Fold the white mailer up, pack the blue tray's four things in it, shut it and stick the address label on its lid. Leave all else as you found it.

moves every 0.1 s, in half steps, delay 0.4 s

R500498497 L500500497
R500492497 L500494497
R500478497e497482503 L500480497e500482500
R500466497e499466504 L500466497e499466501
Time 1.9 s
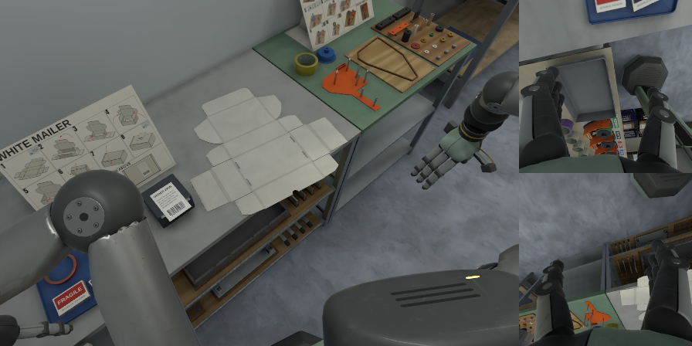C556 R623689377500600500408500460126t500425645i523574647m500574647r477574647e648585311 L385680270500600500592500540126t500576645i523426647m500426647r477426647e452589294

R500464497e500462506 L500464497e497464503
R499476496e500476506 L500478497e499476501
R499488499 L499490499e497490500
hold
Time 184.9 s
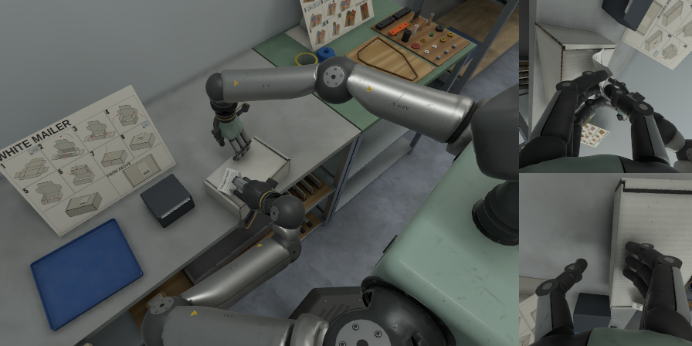C556 R474716418500600501581500442058t500463645i523538647m500538647r477530646e541623389 L485699372450557565438424518004t500507645i523494646m500485646r477495646e459663276

Rr500502501 L501502501m500502500
Rm500500501r500503501 L503502503
Ri500487499r500504501 Li500501500m500503499
Rm500499501r500505501 Lt500498500r500501500
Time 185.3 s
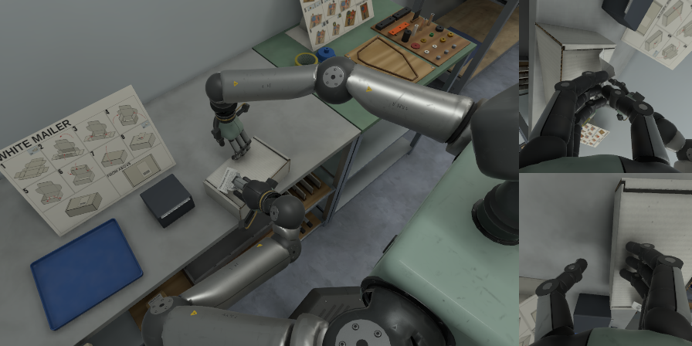C556 R474716418500600501581500442058t500463645i523537646m500538646r477530646e542623389 L485699372450557565438424518000t500503642i523495645m500487646r477497645e459663276

Rm500498501r500506501 L501500501
Rr500507501 Lt500498499i500501499
Rm500496501r500507501 L501492501t500497499m500504499r500502500
Ri500498500m500494501r500508501 L503478500i500502500
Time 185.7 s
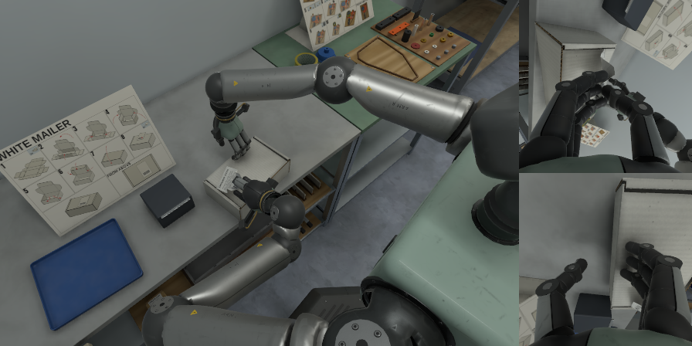C556 R474716419500600501581500442059t500463645i523537647m500539647r477530646e541623389 L485699372450557565438424518000t500503643i523495646m500487646r477497645e459663276

R501512499i500501501m500493501r500508501 L508470508499502504500i500501500
R506496497501500501500i500502501m500492501r500509501 L518474527499504513500e490438561
R508472506i500505501 L530486544500506520500t500496498i500501499m500505498e498422589
R516446524i500507500m500495500r500501500 L537498554501508527500r500501499e517426596
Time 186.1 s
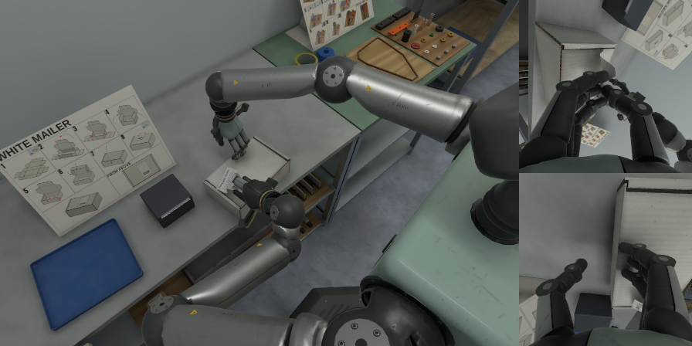C556 R474716419500600501581501442061t500463645i523527646m500541646r477532646e542623390 L485698372450557565438424518000t500503643i523496645m500487646r477498646e458662276

R532436535501502504500i500507500m500501500r500497500 L542510554501510527500i500501500m500506498e531448593
R551440542500506503500r500496500 L541518550500510525500m500505498r500501499e542472585
R564450544499510501500i500503500m500503499 L540526548500510525500
R573460540499514499500 L537532551500510525500
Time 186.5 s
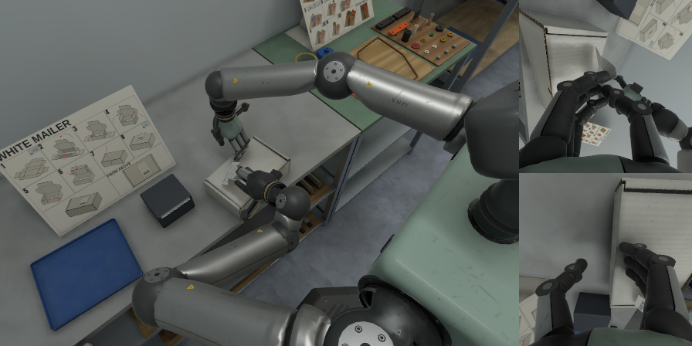C556 R475712420500600501581500442054t500463645i523529647m500534647r477540647e545618393 L488694379446551567447418520000t500502643i523497645m500487646r477499646e458645294

R559476528497512497500 L527524538500508517500
R528488511 L514512514
R506496497
L499498493500500500500
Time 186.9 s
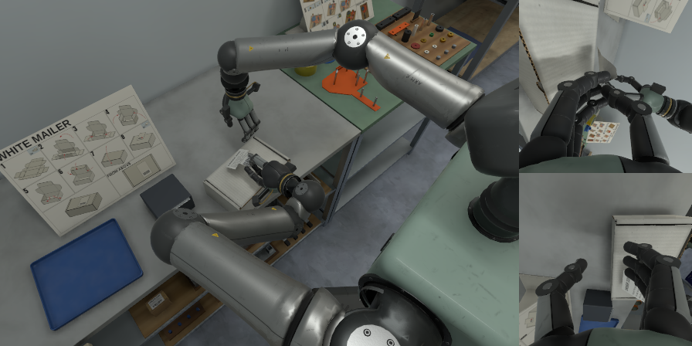C556 R486700430498600501578502437055t500463645i523535647m500535647r477537647e558607406 L496698392442538572467408523000t500502643i523498645m500488646r477500645e469638313

L500498494
hold
hold
hold
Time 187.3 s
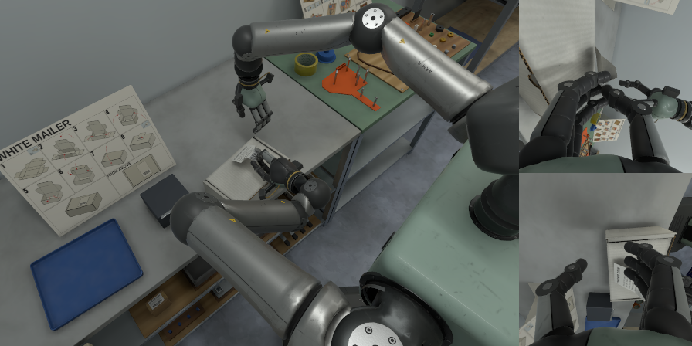C556 R491698433499600500575500434056t500463645i523536647m500536646r477537647e560606408 L499701396442536573472407523000t500502643i523498645m500488646r477500644e471639315

R501500499 L503500494
hold
L501498496
R503498497
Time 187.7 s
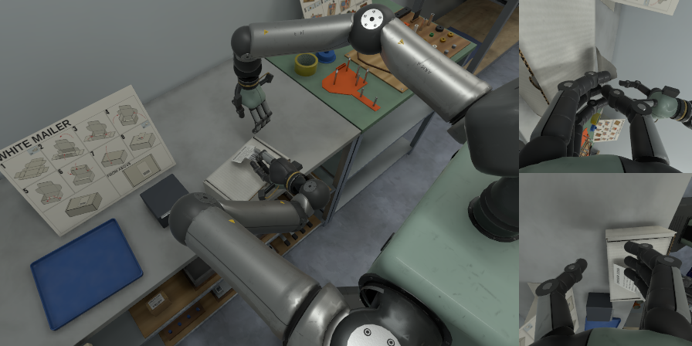C556 R491698433500600500575500434056t500463645i523536647m500536646r477537647e560606408 L499701396442535573473407524000t500502643i523498645m500488646r477500644e471639315

Lt500497499
R499500493 L501500496
R477510466 L503508489
R453522436 L506516483
